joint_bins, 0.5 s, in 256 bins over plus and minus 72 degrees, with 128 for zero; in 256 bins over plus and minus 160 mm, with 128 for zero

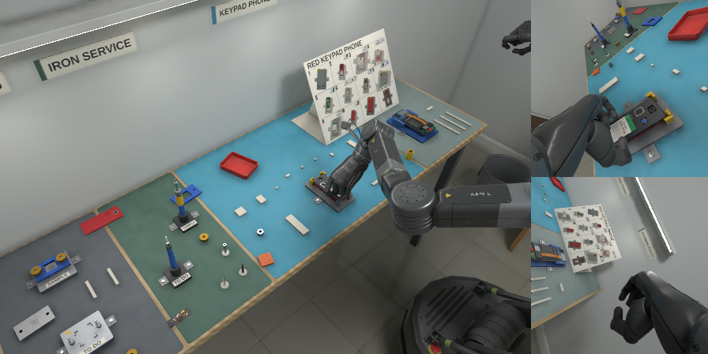R joints 55 93 -40 120 73 -40 -3, 480 -397 1089, 52 -20 -83, 76 55 35, 4, tips 17 33 106, 18 61 108, 6 43 74, -10 40 66, -22 39 59. L joints 70 40 -77 82 43 -106 128, 536 341 831, 5 -1 -100, -1 -100 1, 23, tips 17 -21 107, 16 -73 108, 6 -45 63, -10 -43 56, -22 -42 51. Torso joints 277. Base. Camera 34 1051 1743, 54 -45 -71, -63 -77 1

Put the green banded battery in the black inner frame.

128 128 128 128 128 128 128 11 128 128 128 128 128 128 128 128 128 128 128 128 128 128 128 131 132 131 138 131 120 128 61 128 128 128 128 128 128 128 129 136 128 129 134 128 130 133 128 128 128 128
